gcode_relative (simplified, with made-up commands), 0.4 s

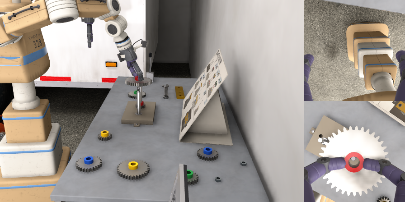R 526 -246 174, 36 10 -93, 28 -96 1, 22, tips 0 -20 131, 0 19 131. L 315 147 254, 0 0 -100, 0 -100 0, 126, tips 0 75 146, 0 -74 147. Base. Camera 427 -1492 562, 11 93 -36, 99 -12 1

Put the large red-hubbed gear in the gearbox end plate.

T1 G91 G1 X-0.1 Y0.8 Z-10.0 A0.1 B-0.2 C0.7 S7.6
T2 G91 G1 X-0.2 Y-0.9 Z0.2
